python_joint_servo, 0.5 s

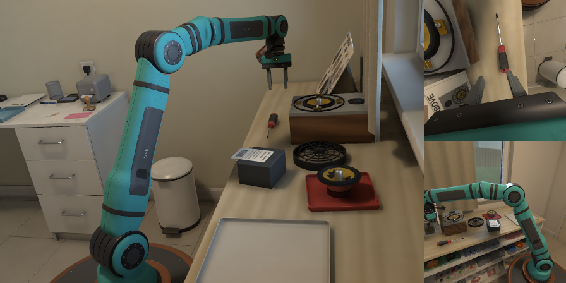R joints -63 24 75 -4 87 -32, 439 715 154, 1 -12 -99, -100 -9 0, 49. Camera 740 -870 641, -33 86 -39, 94 30 -13
arm.servo_j([-1.102, 0.410, 1.309, -0.067, 1.520, -0.551])
arm.gripper.move(0.049)

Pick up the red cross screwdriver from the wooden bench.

arm.servo_j([-1.156, 0.449, 1.326, -0.139, 1.629, -0.458])
